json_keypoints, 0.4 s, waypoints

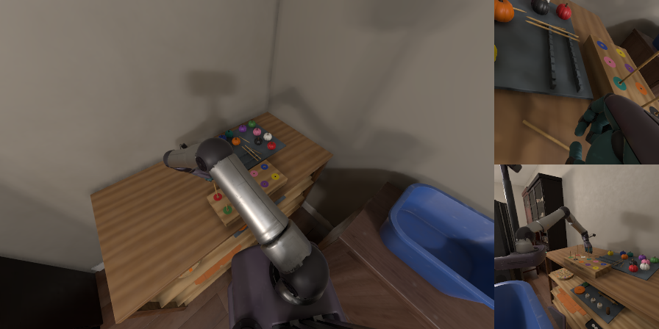R 560 275 31, 10 0 -99, 0 -100 0, 1, tips 17 35 106, 18 59 108, 7 43 74, -10 40 66, -21 39 60. Base. Head -8 50. Camera 19 145 759, 63 -9 -77, -14 -99 0
{"arm": {"points": [547.0, 275.6, 150.8, 559.5, 285.6, 31.4, 559.5, 264.7, 31.5], "thumb": [17.5, 35.2, 105.9], "index": [18.5, 59.0, 107.9], "middle": [6.5, 43.1, 74.4], "ring": [-10.1, 40.4, 65.9], "little": [-21.3, 39.2, 59.7]}, "base": [0.0, 0.0, 0.000], "head": [-0.142, 0.876]}

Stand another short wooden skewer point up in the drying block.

{"arm": {"points": [546.7, 275.8, 113.0, 559.5, 286.6, -6.3, 559.0, 265.3, -6.4], "thumb": [17.5, 34.7, 105.9], "index": [17.8, 59.4, 107.7], "middle": [6.5, 43.3, 73.8], "little": [-21.1, 39.2, 59.8]}, "base": [-0.1, 0.0, 0.000]}
